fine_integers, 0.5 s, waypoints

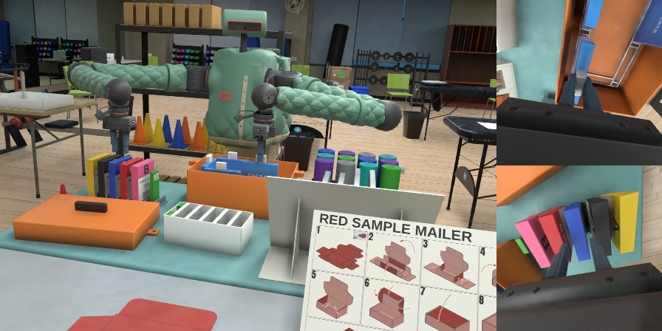R 795 -178 193, 0 0 -100, 2 -100 0, 36. L 703 324 208, 0 0 -100, -99 -12 0, 14. Camera 2077 763 586, -91 -32 -27, -34 94 5
79504,-17770,19259,-31391,-362,-28,3640,70347,32420,20776,23543,-20778,49,1362

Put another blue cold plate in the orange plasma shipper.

79462,-17797,19293,-31386,-366,-26,3640,70367,32388,16955,23547,-20781,43,0
